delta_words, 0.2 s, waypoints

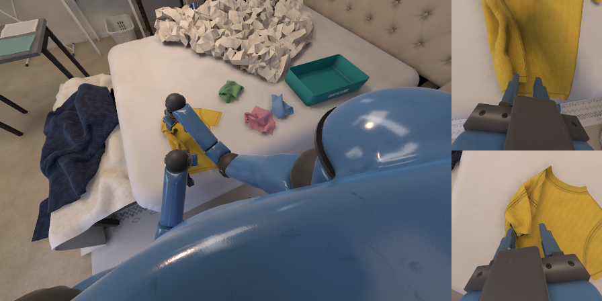R -272 625 492, -36 90 25, 57 0 82, 52. L -167 649 294, -5 91 41, 99 0 12, 33. Base. Camera 691, 0 88 48, 100 0 0

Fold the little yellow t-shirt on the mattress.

R right 1 down 6 cw 1 close 4 L down 4 away 1 ccw 1 B500500500
